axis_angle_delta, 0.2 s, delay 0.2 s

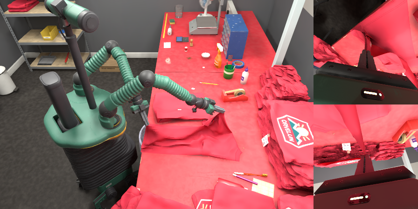R 680 -558 212, 75 -37 -54, 45 90 0, 3. L 257 -296 168, -3 -57 -82, 100 -4 -1, 2. Base. Camera -265 -1184 1275, 42 61 -68, 79 -61 -5

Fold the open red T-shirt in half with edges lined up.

right position: 2.7 2.7 -4.8; rotation: 0.36 0.50 0.79 2.4; gripper: 0.0
left position: 2.0 2.8 -3.3; rotation: 0.40 0.04 0.91 15.9; gripper: 0.0
base: 0.0 0.0 0.0
